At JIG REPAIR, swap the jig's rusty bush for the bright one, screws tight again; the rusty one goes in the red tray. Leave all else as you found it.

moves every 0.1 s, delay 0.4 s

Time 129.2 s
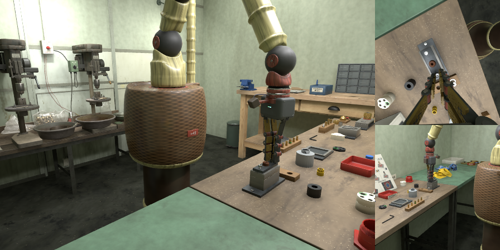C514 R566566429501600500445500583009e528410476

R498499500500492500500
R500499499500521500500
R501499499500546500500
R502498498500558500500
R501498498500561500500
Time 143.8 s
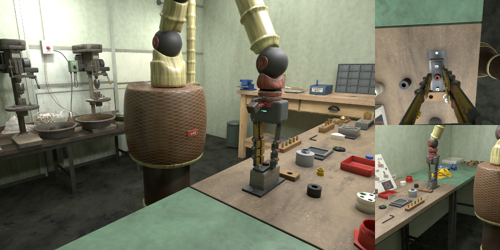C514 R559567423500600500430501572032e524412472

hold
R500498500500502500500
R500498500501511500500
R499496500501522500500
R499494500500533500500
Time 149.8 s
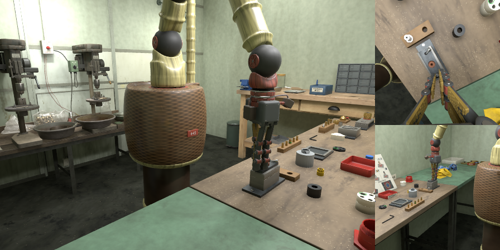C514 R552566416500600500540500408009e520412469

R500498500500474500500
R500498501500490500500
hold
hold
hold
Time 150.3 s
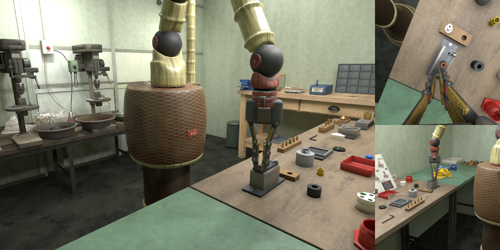C514 R553566415500600500598500479008e520412469

hold
R499497501
hold
hold
hold
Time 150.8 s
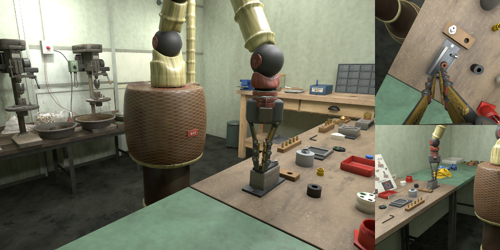C514 R553566415500600500598500481008e520412469

R500499501500500500510
R500499501500500500505
hold
R499498501500504500500
R498498501500525500500
R497498502500547500500
R496498503500558500500
R497498503500560499500
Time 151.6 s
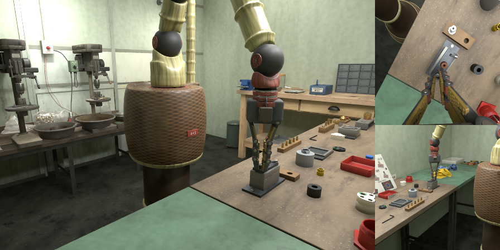C514 R553566415500600500598500480013e520412469

R498499503500560499500
R498499503500561500500
R499498504500561500500
R500498504500559500494
R500499504500552500500
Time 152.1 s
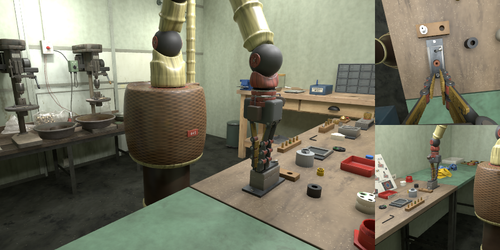C514 R552566416500600500546500411013e520411469

R500499503500542500500
R500498502500525500500
R500498501500507500500
R499499500500478500500
R498499499500453500500
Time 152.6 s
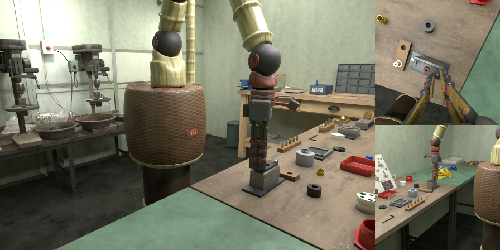C514 R552566418500600500454500411013e520411470

R498499498500442500497
R499499498500440500497
R500499498500439500500
R501499498500439500500
R501499498500440500500
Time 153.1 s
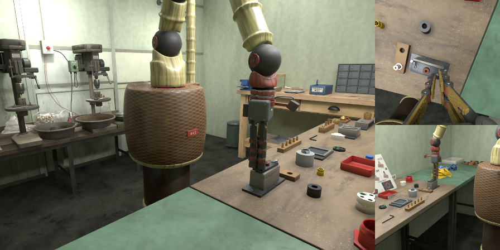C514 R551566417500600500474500403009e520411470

R502499499500441500500
R502499500500448500500
R502499500500458500505
R501499501500474500500
R500499501500493500500
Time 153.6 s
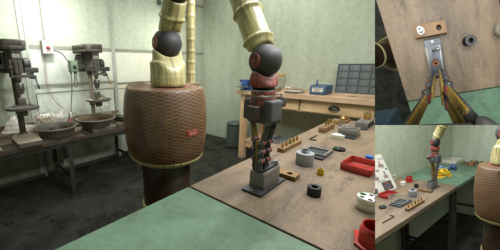C514 R552566416500600500575500434009e520412469

R498498502500522500500
R497498502500547500500
R496498503500558499500
R497498503500560499500
R498498503500561500500
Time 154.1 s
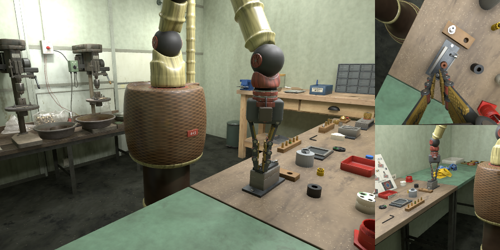C514 R553566415500600500598500479013e521412469

R498498503500561500500
R499499504500560500500
R500499504500559500486
R500498504500552500500
R500498503500542499500
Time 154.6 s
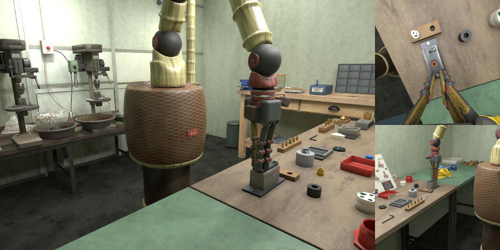C514 R552566416500600500535500406014e520411469

R500499502500526499500
R500499501500507500500
R499499500500479500500
R499499499500456500500
R499499498499445500500
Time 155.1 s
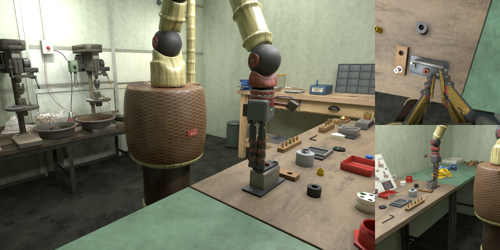C514 R552566418500600500442500419010e520411470

R499499498499443500500
R500499498500443500500
R501499498500443501500
R501499498500443501500
R502499499500444500500
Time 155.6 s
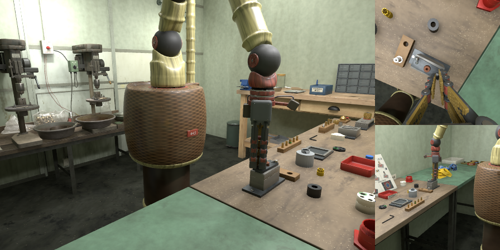C514 R551566417500600500482500402008e520411470

R502499500500450500500
R501498500500458500500
R501497501500469500500
R501496501500479500500
R500496501500490500500
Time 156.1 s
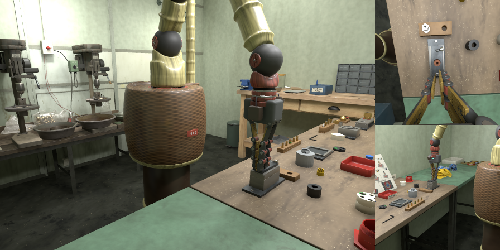C514 R552566415500600500582500442008e520412469

R500497501500497500500
hold
hold
R499498501
hold
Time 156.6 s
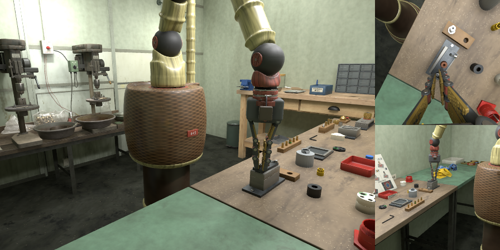C514 R553565415500600500598500480008e520412469

R499499501
R499500501
R499501501500500500510
R499500501500500500506
hold
hold
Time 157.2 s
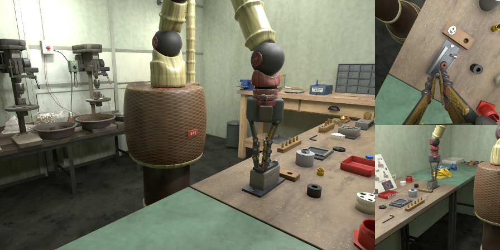C514 R553565415500600500598500481008e520412469

hold
hold
R500494500
R500486501
R501482502500504499500
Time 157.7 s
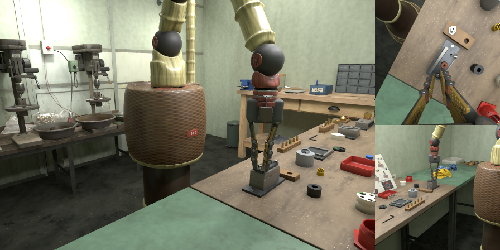C514 R553566415500600500598500481016e521412469

R502485503500511499500
R505492505500521500500
R509496507500531500500
R512497508500538500500
R513497509500541500500
R512497510500542500500
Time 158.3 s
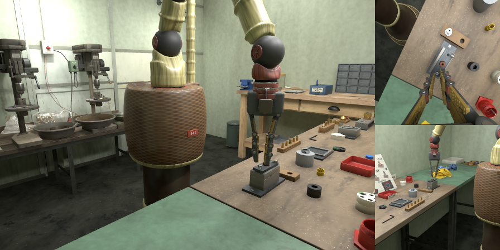C514 R553560416500600500596500473016e519408471

R512497510500543499500
R512497509500543499500
R512497509500542499500
R512497509501542499500
R512497509501542499500
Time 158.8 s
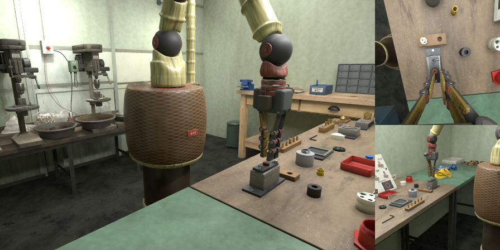C514 R560559420499600500559500419016e523408474

R510498509500538500500
R508498507500529500500
R504497504500519500500
hold
R499498501
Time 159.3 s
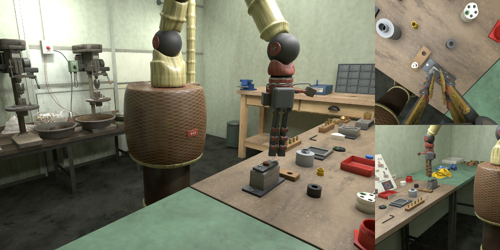C514 R567559424500600500484500401016e526407477

R499499500500500499500
hold
hold
R500503499503501505500
R501507498505503510500
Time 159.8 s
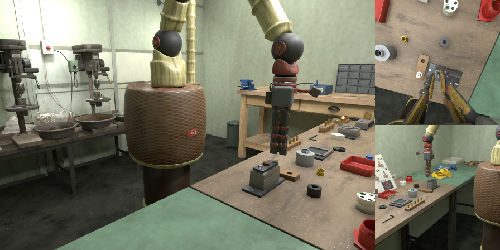C514 R569558426499600500455500410016e528407478

R502510496506504513500
R502510497506504512500
R500508499504503507500
R499506501
R498504501500500500500
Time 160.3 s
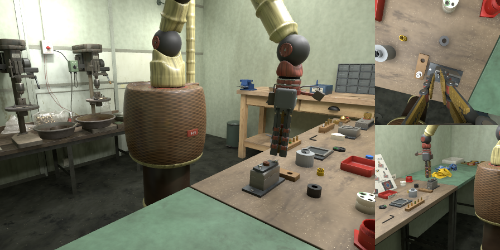C514 R570561426491599505453500412016e533414474

R498503501
R499503500
R499502500
R499501500
hold
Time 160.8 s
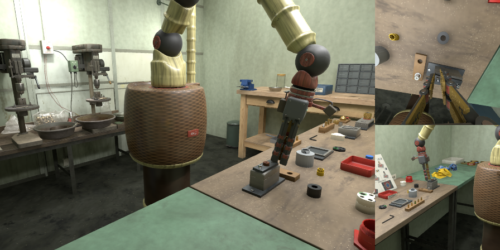C514 R570565425482598511450500413016e537419471

R499498500500500500493
hold
hold
hold
hold
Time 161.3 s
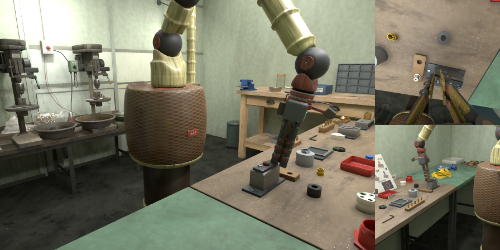C514 R570566425482598510450500413016e537420471

R498498501500500499497
hold
R499498500500500500500
R499499500
hold
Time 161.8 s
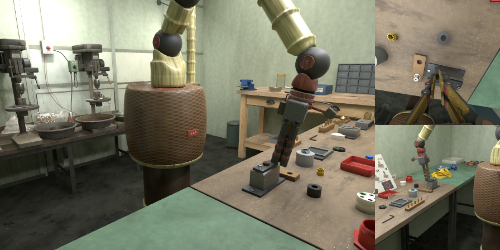C514 R571566425482598510450500413009e537420471

hold
hold
hold
hold
R498499500
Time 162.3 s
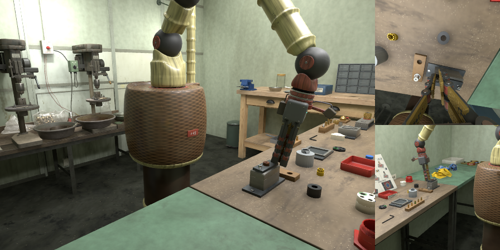C514 R570566425482598511450500413009e537420471

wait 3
R498496500
R498493500499500499500
R498492501497500494500
R498493502494500490500
R497494502493500488500
R497495501493500487500
R497496501493500487500
R498496501493500487500
R498495501493500487500
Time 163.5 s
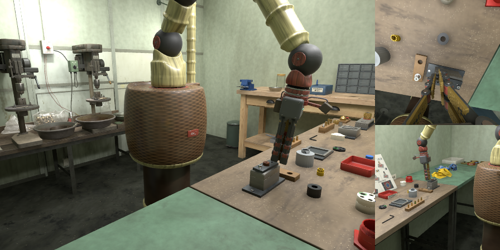C514 R570564425489599506450500413009e533415473

R497495502493500487500
R496495502493500487500
R495496502492500487500
R495497501492500488500
R495498503493500488500
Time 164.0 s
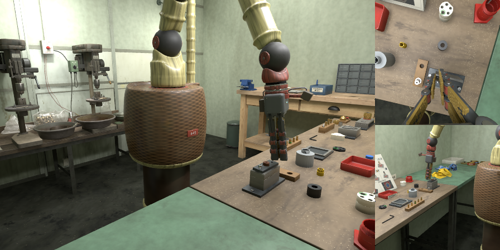C514 R569563426515598492450500413009e522407479

R496497503494500488500
R497497503494500488500
R497498502494499488500e480521521
R497500504494499489500e490510506
R497500503494500489500e495504499
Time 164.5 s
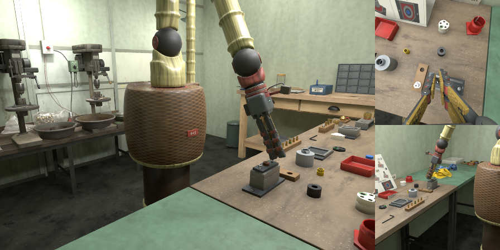C514 R568562426535592480450500413009e510413491

R497499502493500488500
R496499502492500486500
R495499503491500484500
R495499502490500484500
R495500502490500484500
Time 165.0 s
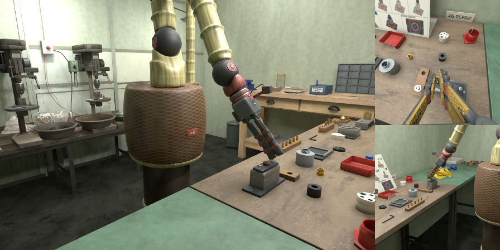C514 R567562428555578470450501413009e499422501

R495500502491500484500
R496499502494500489500
R498498502497500495500
hold
hold
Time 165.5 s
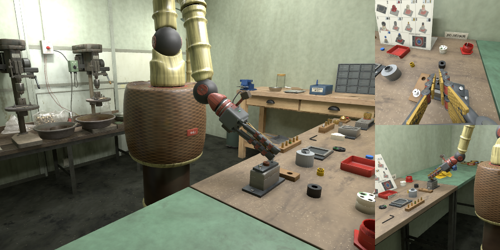C514 R564562428573554458450500413009e498429492

hold
hold
R500499500
R501499500
hold
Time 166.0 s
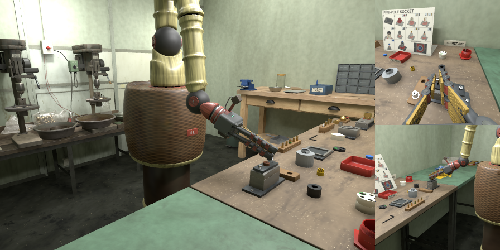C514 R564562429577547456450500413009e498431491

hold
R499498501
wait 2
R498499501
R497500501
R497501502
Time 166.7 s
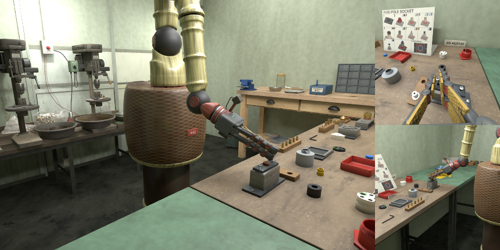C514 R564562429577547456450500413009e498431491

R498501501
hold
R499500501
R499500501
R499501501
hold
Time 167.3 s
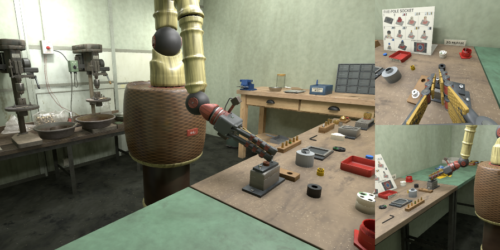C514 R563563429577547456450500413009e498432490

R499500501
hold
hold
R499499501500500500504
hold
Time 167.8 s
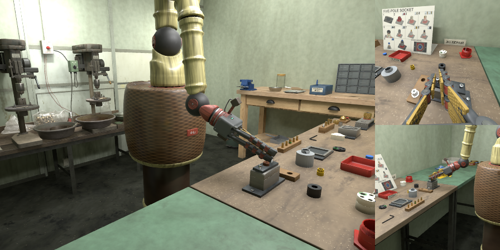C514 R563564429577547456450500413009e498432490

hold
hold
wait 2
R499498500
R499496500
R499494501
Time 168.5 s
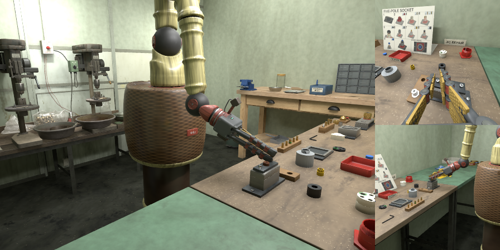C514 R563564429577547456450500413013e498432490

R499492501501500501500
R498490501503500504500
R497488502504500508500
R497486502505500510500
R498487502506500510517
R498492500507500512500
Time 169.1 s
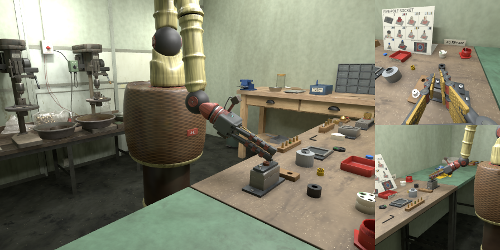C514 R563562429576548457450500413013e498430490

R498496498508500514500
R498498497509500515500
R498498497509500515500
R498498497509500515500
R498497498509500515500
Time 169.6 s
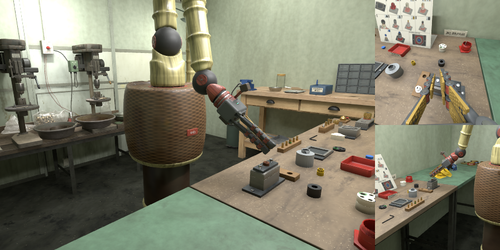C514 R562557430565567463450500413015e498417495

R498498498508500514500
R498498498507499513500
R498498499506499511500
R499498499505500508500
R499499500504500506500
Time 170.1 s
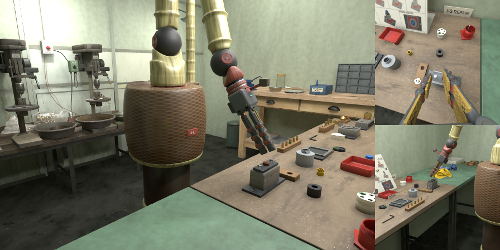C514 R561557428541588476450500414030e509402485

R499498500504500506500
R499498500503500506500
R500500500503500505500
R501499500504500505500
R499498500504500506500
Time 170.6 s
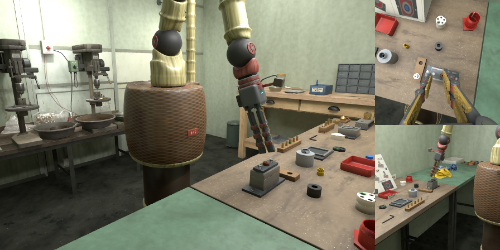C514 R561556427528595485450500413030e517396475

R498498499503500506500
R497498499503500506500
R497498499505500509500
R498497498507500513500
R498497497505500511500
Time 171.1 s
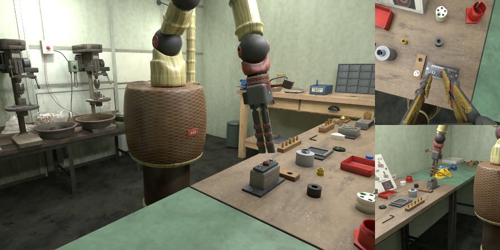C514 R561556427517598491450501413030e522394472

hold
hold
R498498501500500500500
hold
R499499500500500500514
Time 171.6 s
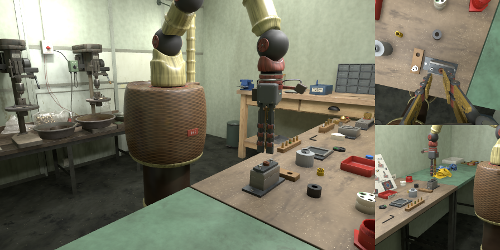C514 R560556426500600500450500413030e527398471

R500499500500496500500
R499498500500489500500
R499498500500478500500
R499499500500467500500
R499499500500461500500
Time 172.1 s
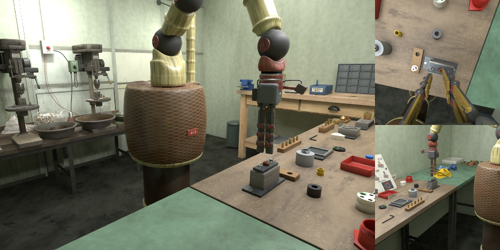C514 R560556426500600500451500413030e527398471

R499499499500458500500
R499498499500457500500
R498499499500456500500
R498499499500456500500
R499499500500457500500
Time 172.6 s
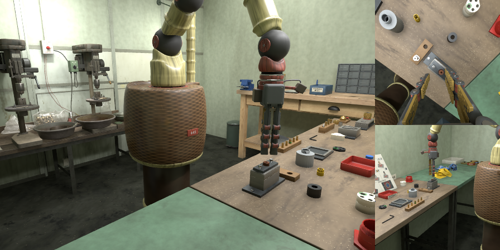C514 R560556425500600500502500400044e527398471

R499499500500457500500
R499499500500456500500
R499499499500456500500
R499499499499457500500
R498499499499457500500
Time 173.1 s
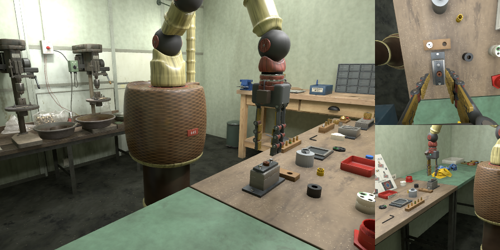C514 R559556425500600500579500438044e527398470

R499499500500456500500
R499498499500456500500
R499499499500457500500
R499499500500459500500
R499499500500461500500
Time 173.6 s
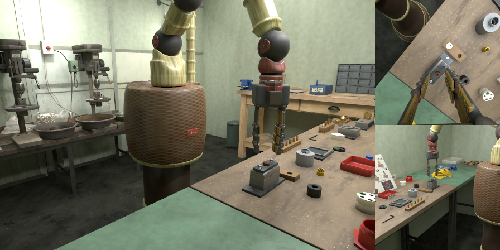C514 R559557424500600500599500514044e527399470

R499499500499463500500
R498499500499465500500
R499499500500467500500
R499498499500468500500
R499499499500468500500
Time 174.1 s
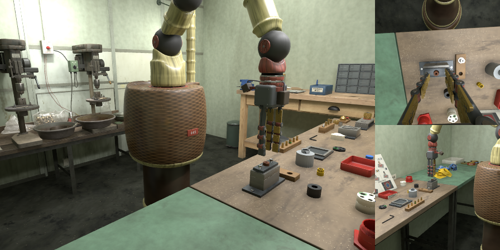C514 R559557424500600500568500573044e527399470

R499499500499469500500
R499499500499470501500
R499499500500470501500
R499499500500470500500
R498499501500471500500
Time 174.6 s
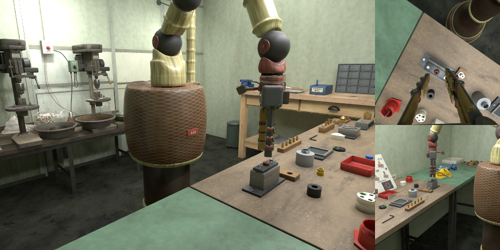C514 R559557423500600500508500600044e527399469

R498499501500472500500
R499499500500472500500
R499502499500475500500
R499506499500481500500
R499511500500488500500
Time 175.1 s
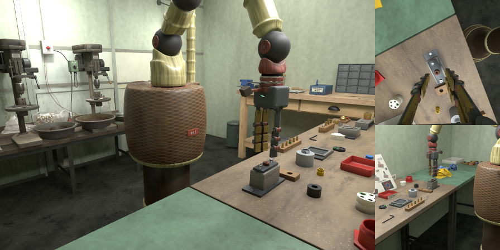C514 R559557423500600500460500591044e527399469

R499514500
R499513500
R499511501
R499509501
R499507501499500499478
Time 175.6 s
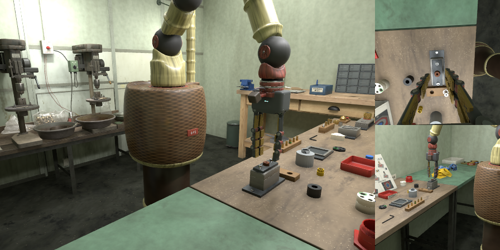C514 R559562422500600500430500572044e528403467

R499503500
R499500501500500500500
hold
hold
R499499500
